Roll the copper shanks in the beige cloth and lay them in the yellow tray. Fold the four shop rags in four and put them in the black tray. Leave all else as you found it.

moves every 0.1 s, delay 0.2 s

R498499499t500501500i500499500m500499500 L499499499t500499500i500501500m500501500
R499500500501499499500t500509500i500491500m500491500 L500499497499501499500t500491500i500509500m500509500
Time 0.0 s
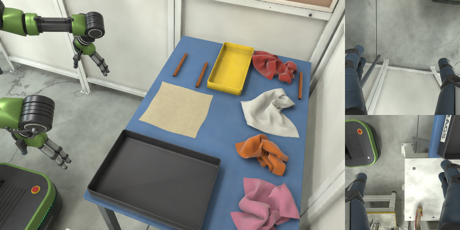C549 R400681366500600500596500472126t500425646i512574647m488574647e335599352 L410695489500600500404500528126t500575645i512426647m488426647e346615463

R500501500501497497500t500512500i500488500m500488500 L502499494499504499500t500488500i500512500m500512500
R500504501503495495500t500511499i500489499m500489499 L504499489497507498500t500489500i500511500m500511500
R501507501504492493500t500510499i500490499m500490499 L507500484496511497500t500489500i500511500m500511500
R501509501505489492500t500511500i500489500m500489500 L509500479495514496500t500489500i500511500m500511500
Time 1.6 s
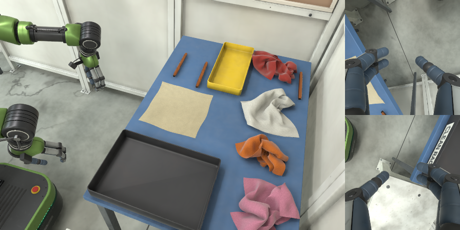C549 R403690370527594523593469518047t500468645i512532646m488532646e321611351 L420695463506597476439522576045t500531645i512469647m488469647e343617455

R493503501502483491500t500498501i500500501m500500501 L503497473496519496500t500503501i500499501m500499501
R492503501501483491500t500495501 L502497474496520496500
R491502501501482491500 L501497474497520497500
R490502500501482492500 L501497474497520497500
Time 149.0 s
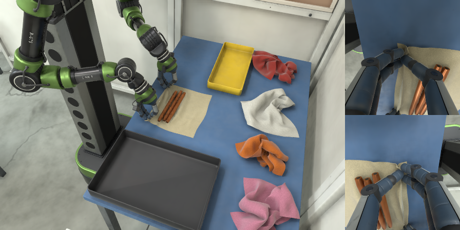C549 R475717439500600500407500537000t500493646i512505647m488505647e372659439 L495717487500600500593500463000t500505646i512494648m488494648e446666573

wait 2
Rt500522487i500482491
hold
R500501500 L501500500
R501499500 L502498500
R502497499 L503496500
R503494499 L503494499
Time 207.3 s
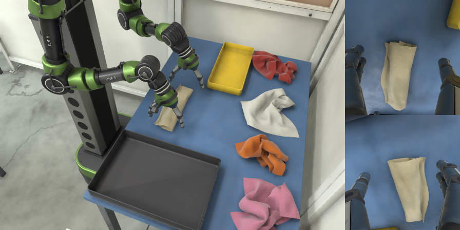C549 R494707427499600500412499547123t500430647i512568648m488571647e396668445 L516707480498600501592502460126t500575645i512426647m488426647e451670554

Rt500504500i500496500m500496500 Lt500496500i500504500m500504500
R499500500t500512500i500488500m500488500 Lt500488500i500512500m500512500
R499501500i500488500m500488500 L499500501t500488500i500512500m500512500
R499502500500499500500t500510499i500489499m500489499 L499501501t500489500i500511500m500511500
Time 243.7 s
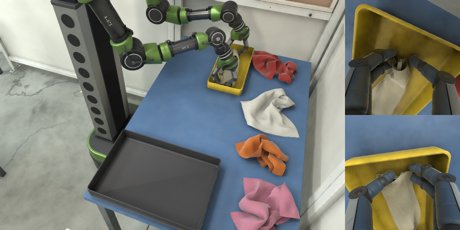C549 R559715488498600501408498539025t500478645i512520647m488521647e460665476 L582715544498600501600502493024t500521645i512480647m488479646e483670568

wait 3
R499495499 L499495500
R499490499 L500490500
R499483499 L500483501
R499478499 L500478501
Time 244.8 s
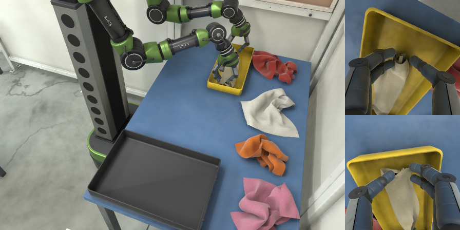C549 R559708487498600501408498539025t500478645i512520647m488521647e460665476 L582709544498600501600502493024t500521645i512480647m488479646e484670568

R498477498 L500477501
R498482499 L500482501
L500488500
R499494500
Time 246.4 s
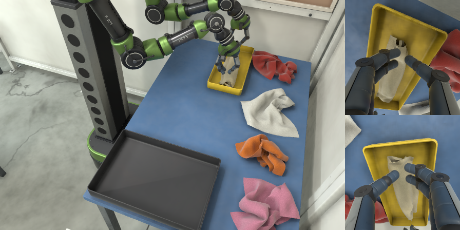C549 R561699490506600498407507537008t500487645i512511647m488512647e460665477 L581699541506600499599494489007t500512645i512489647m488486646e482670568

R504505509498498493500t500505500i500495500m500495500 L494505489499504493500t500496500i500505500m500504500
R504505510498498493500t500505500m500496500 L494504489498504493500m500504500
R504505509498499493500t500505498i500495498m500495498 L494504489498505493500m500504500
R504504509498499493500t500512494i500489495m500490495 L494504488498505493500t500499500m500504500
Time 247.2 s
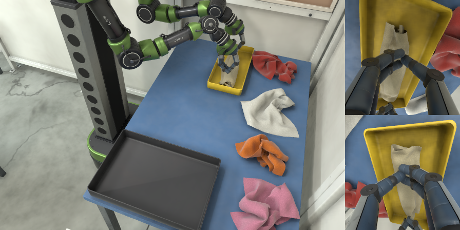C549 R565702496522597493408523532000t500497643i512502646m488502645e456666478 L579702534521598494595478480000t500505645i512496646m488494646e472671571

R502508507498499494500t500499500i500501500m500501500 L495508491499504493500t500497499i500504499m500501500
R501512505499499496500 L495512493499503495500t500500501i500502499m500499500
R501514503 L497514495t500501500i500501500m500499501
R500514502t500501500i500499500m500499500 L498514497
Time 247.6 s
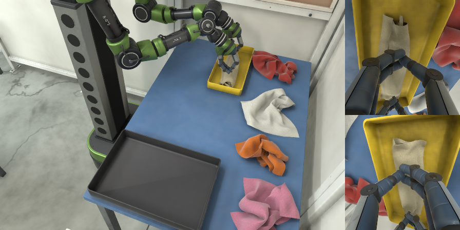C549 R567705498529595491409530530000t500495644i512503646m488503646e455667479 L577705531528596492592471476000t500503645i512496646m488495645e467671573

R500511501 L499512499
R499507500 L499508500t500499499i500502499m500501500
Ri500498499 L499503500
Lt500498499
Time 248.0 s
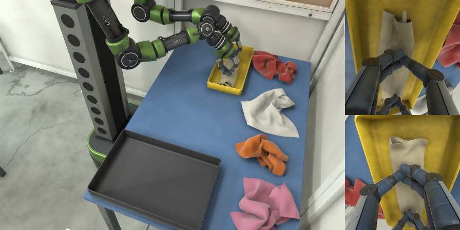C549 R567709499529595490410531530000t500495645i512503647m488504646e454667479 L577709530529595491592469475000t500504645i512496647m488494646e465670574

Rt500502499m500498499
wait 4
R499500500 L499500500
L499501500
R499501500
L499501500
R499501500 L499501500
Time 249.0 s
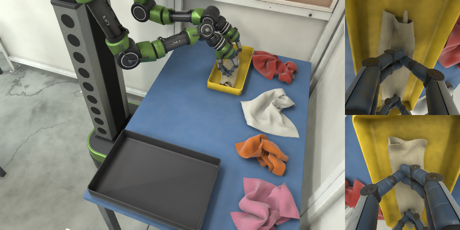C549 R567710499530595491410531530000t500495644i512503646m488503646e454667479 L577710530530595491592469475000t500504645i512496647m488494646e465670574

R499501500 L499501500
L499501500t500494498i500506498m500503498
R499501500t500505498i500495498m500496498 L499501499t500486493i500512494m500509495
Rt500513494i500489495m500490495 L499501499t500480488i500517491m500515492
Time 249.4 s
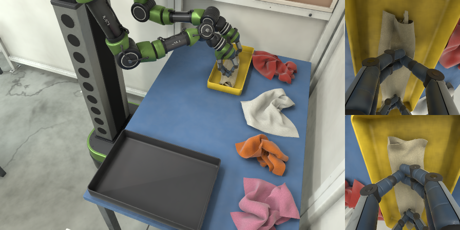C549 R567710499530595490410531530000t500495644i512503646m488503646e454667479 L577711530530595491592469475000t500504645i512496647m488494646e465670574

R499501499t500520489i500483492m500484492 L499501499m500514493
R499501499i500484491 L499501500t500483490m500513494
Ri500485492
hold
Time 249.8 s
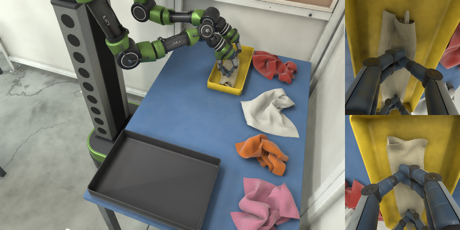C549 R567711499530595490410531529000t500498644i512501646m488502645e454667479 L577711530530595491592469475000t500500643i512498646m488496645e465670574

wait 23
R498500500 L498500500
R498501501
R497502501 L497501500
R497502501 L497501500
R497502500
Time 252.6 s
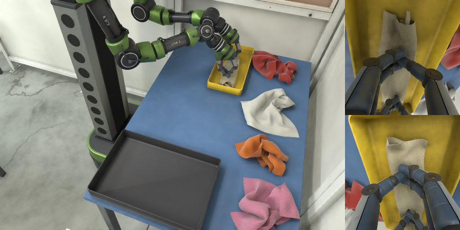C549 R567711499530595490410531530000t500498643i512501646m488501645e454667479 L577712530530595491592469475000t500500643i512498646m488497645e465670574

L498500500
hold
hold
hold
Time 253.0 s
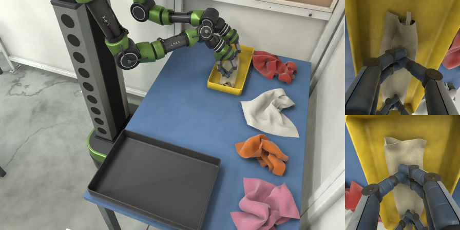C549 R566712499530595490410531530000t500498643i512501646m488501645e453667479 L576712530530595491592469475000t500500643i512498646m488497645e464670574

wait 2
R499500500 L499500500
hold
R499501500 L499501500
L499501500
R499501500 L499502500
R499501500
Ri500485492
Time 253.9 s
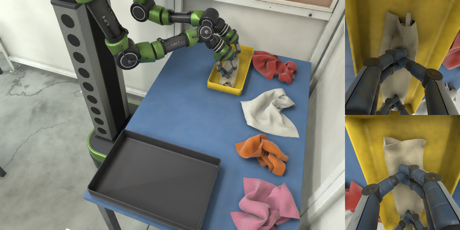C549 R566713499530595491410531530000t500498643i512501646m488501645e453667478 L576713530530595491592469475000t500500643i512498646m488497645e464670574

R499501500
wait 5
R500501499
R501501499 L501501499
R502500499 L502500499
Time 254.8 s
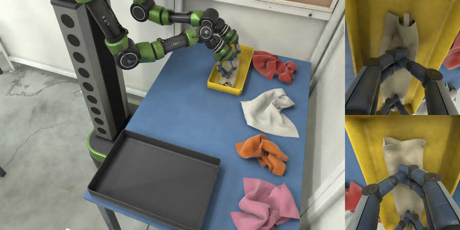C549 R566713499530595490410531530000t500498643i512500645m488501645e453667479 L576713530530595491592469475000t500500643i512499645m488497645e464670574

R503500499 L503501499
R503500498 L503501499
R503501498 L503500498
R503500498 L503500498
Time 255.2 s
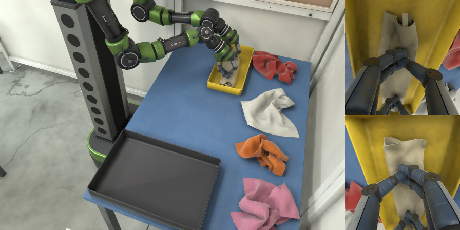C549 R567713499530595490410531530000t500498643i512500645m488501645e454667479 L577713530530595491592469475000t500500643i512498645m488497645e465670574

R504500498 L503500498
R504500498 L504500498
R504500498 L504500498
R504500499 L504500499
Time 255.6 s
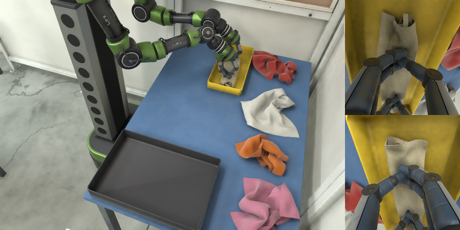C549 R568713499530595491410531529000t500498643i512500646m488501645e455667479 L578713529530595491592469475000t500500643i512498645m488497645e466671574

R504500499 L504500499
R504500499 L504501499
R504501498 L504500498
R504500498 L504500498
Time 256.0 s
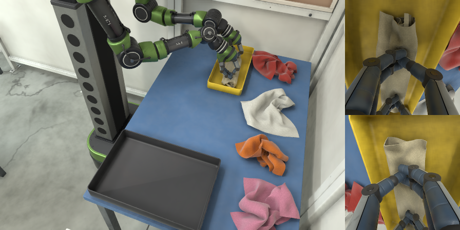C549 R570713498530595490410531529000t500498643i512500645m488501645e456666479 L579713529530595491592469475000t500500643i512498645m488497645e468671573

R503500498 L503500498
R503500498 L503501498
R503501498 L503501499
R503501499 L503500499
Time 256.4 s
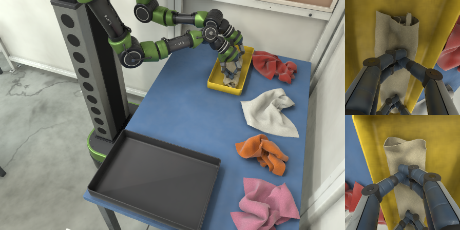C549 R571713498530595490410531530000t500498643i512500645m488501645e457666479 L581713528530595491592469475000t500500643i512499645m488497645e469671572

R502500499 L502500499
hold
hold
hold
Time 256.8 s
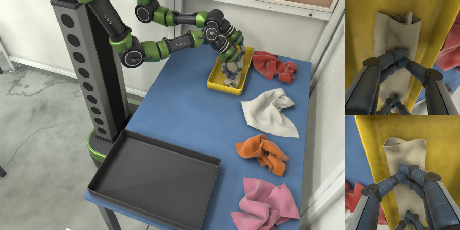C549 R572713497530595490410531530000t500498643i512500645m488501645e458666479 L582713528530595491592469475000t500500643i512499645m488497645e470671572

R500500500
hold
L500500499
R501500500 L501500499
R502500499 L502500499
L503501499
R503500499 L504501499
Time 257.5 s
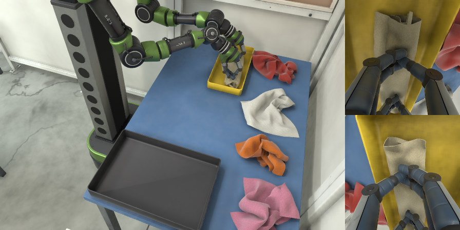C549 R572713497530595490410531530000t500498643i512500645m488501645e458665479 L582713528530595491592469475000t500500643i512499645m488497645e470671572

R503500499 L504500498
R504500499 L504500498
R503500498 L504500498
R503500498 L504501498
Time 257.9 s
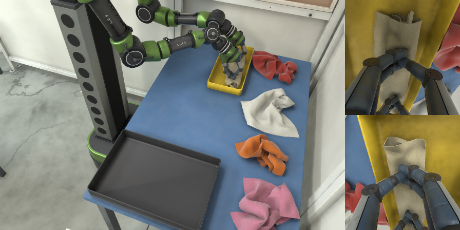C549 R573713497530595490410531530000t500498643i512500645m488501645e459665480 L583713528530595491592469475000t500500643i512499645m488497645e471671571

R503501498 L504501499
R503501499 L504500499
R503500499 L504500498
R503500498 L504500498
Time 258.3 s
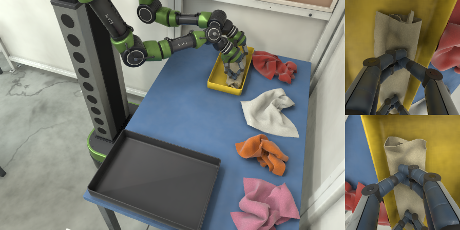C549 R575713497530595490410531530000t500498643i512500645m488501645e460665480 L585713527530595491592469475000t500500643i512499645m488497645e473671571

R503500498 L504501498
R503501498 L504500498
R503500499 L504500499
R503500499 L504500499
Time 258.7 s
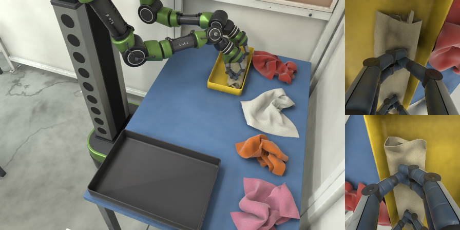C549 R576713496530595490410531530000t500498643i512500645m488501645e461664480 L586713527530595491592469475000t500500643i512499645m488497645e474671570

R503500498 L504501498
R503500498 L503500498
L503500498
R502501499
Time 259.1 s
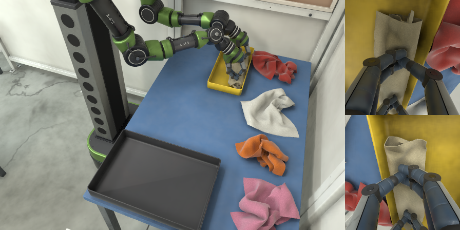C549 R577713496530595490410531530000t500498643i512500645m488501645e462664480 L588713526530595491592469475000t500500643i512499645m488497645e476670570

hold
hold
hold
hold
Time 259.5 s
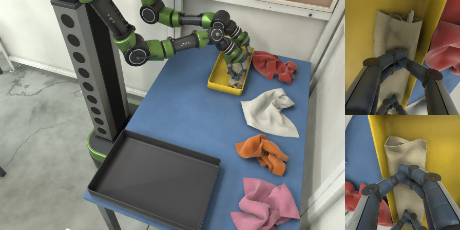C549 R577713496530595490410531530000t500498643i512500645m488501645e463664480 L589713526530595491592469475000t500500643i512499645m488497645e476670569

hold
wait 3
R499495500 L499495500
R498489500 L498489500
R497480500 L497480501
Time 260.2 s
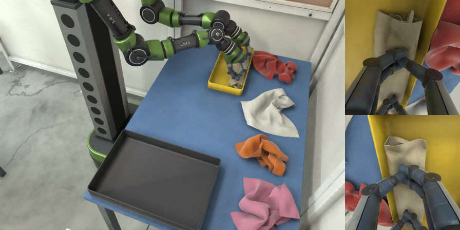C549 R578713496530595490410531530000t500498643i512500645m488501645e463664480 L589713526530595491592469475000t500500643i512499645m488497645e476670569

R496472501 L496472501
R495467502 L495467501
R494466502 L495465501
R494466501 L495465501t500486491i500513493m500511494
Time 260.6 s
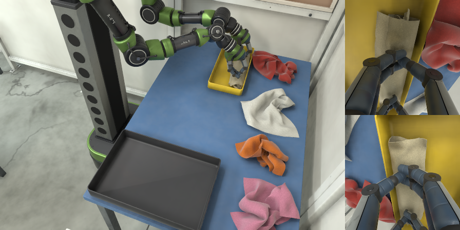C549 R577708496530595491410531530000t500498643i512500646m488501645e462664480 L588708526530595491592469475000t500500643i512499645m488497645e476670569

R495466501t500507497i500495497m500494497 L495465501
R495465501 L494466501t500485491i500514493
R494466501t500504498i500497498m500497498 L494467501t500490494i500510495m500507496
R494471501t500501499i500499499m500499499 L495471501t500496498i500504498m500502499
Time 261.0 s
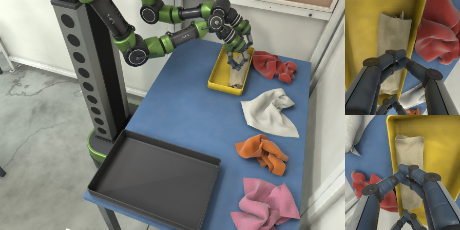C549 R576697496530595491410531530000t500498644i512501646m488501645e462664480 L587697527530595490592469475000t500500643i512498645m488497645e477670569

R495477500t500498500i500501500m500501500 L496477501t500502501i500499500m500497501
R497486500t500498500 L497485500t500503501i500499500m500497501
Rt500499500
hold
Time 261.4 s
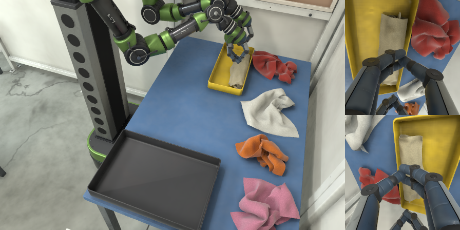C549 R574688497530595491410531530000t500496644i512503646m488503646e463664481 L585688527530595491592469475000t500502643i512497646m488495645e478670569

Lt500501500
R499499500
hold
R497498499t500497500i500503500m500502500 L500498499500498500500t500503500i500498500m500499500
R494495496502500499500t500486502i500514502m500513502 L503497498499495501500t500511501i500490501m500493501
R488491493504500498500t500475502i500525502m500525502 L506495496498491502500t500519501i500482501m500487501
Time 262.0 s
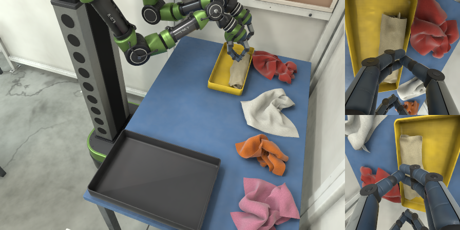C549 R574686497530595490410531529000t500496644i512503646m488503646e463664481 L585686527530595491592469475000t500504644i512496646m488493646e478670568

R483487489507500497500t500476501i500520500m500520500 L509493495497486504500t500518501i500482501m500486501
R479485486508501497500t500484500i500517499m500517499 L512491493497483505500
R477483485509501497500 L513489492497481505500t500505501
R477483485509500497500 L514489492497480505500i500498500
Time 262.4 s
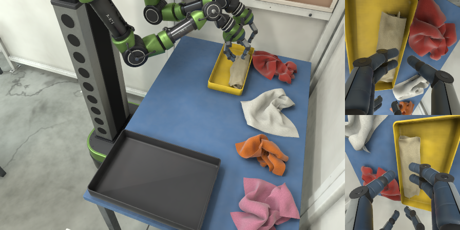C549 R572684495531595494410532531031t500475646i512522648m488522647e460665479 L587685526528596491594471483020t500520645i512482647m488483647e482670567

R477483484509500497500i500502500 L514489492496480505500
R477483485509500497500t500501500 L514489493496480506500t500499500i500501500
R477483484509501497500t500501500i500499500 L514489493496480506500
R476484485509500497500 L513490493497480506500
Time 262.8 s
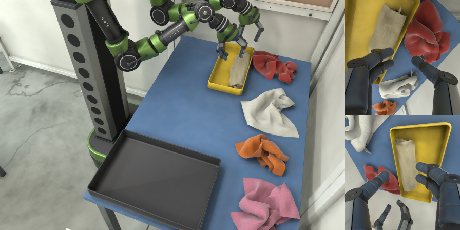C549 R564678491535594503411531534047t500467646i512531647m488531647e453667475 L592682524524597493597476506030t500525645i512477647m488478647e491668562

R476485484508500497500m500499500 L513491493497480505500t500499500
R476485484509500498500 L513492492497481505500
R476486483509500499500 L513493492497480505500
R476487482510500500500 L513494492498480504500
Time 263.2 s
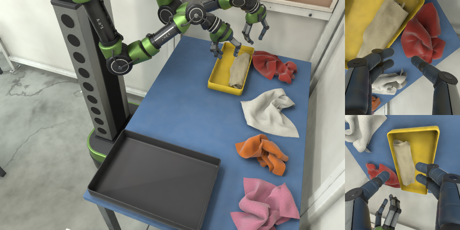C549 R557673486538592513413531538046t500468646i512531647m488531647e446669472 L596679522519598494595484528029t500524645i512477647m488478647e500665556

R477488482510499501500 L513496491499480504500
R476489482510499501500 L512498491500480503500
R476489481510499501500 L512498491500480503500
R476490481510499501500 L512499491500479503500
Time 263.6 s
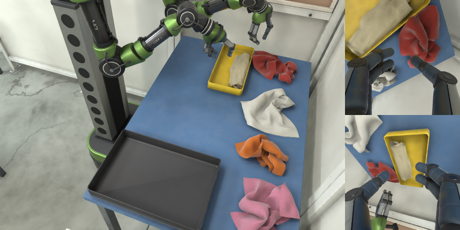C549 R550669481539589523413527541045t500468646i512531647m488531647e440670470 L601677519515599495587489549029t500523645i512477647m488478647e508660551

R476490481510499501500 L512498491500479503500
R476491481509499501500 L512499491499479503500
R476490482510499501500 L512499492499480503500
R476490482510499501500 L512499492499480504500
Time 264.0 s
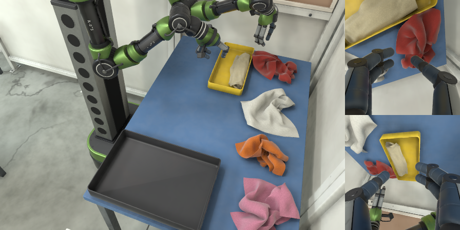C549 R542666474537587533412522543045t500468646i512531647m488531647e435670469 L605677516512599498573492568029t500523645i512477647m488478647e516655545

R476490482510499502500 L512499492500480504500
R476490481510499502500 L512499491500479504500
R476491481510499501500 L512499491500479503500
R476491481510499501500 L512499491500479503500
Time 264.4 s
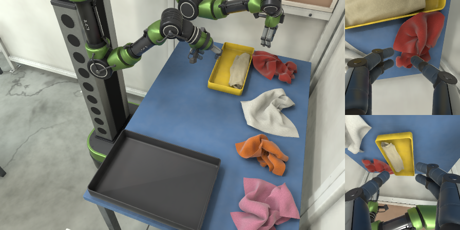C549 R534662468536582544411515544045t500468646i512531647m488531647e431671469 L610677513508600500554496584029t500523645i512477647m488478647e525646539

R476490482509499501500 L512499492499480503500
R476490482509499501500 L512498492499480503500
R476490482510499501500 L512498492499480503500
R478491483509499501500 L511498493499481503500
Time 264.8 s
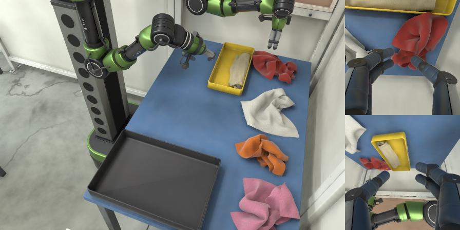C549 R527660463535578553411510544045t500468646i512531647m488531647e429671469 L613677510504600501535498594029t500523645i512477647m488478647e531639536

R482493486508499501500 L509499494500484503500
R487495490505499501500 L505499497500489502500
L502499499500494501500
hold
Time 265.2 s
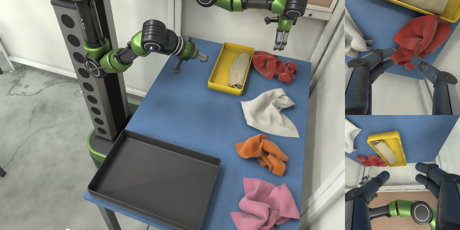C549 R520657457534572561410504544045t500468646i512531647m488531647e429671469 L617677507501600501514499599029t500523645i512477647m488478647e539628532

hold
hold
hold
hold
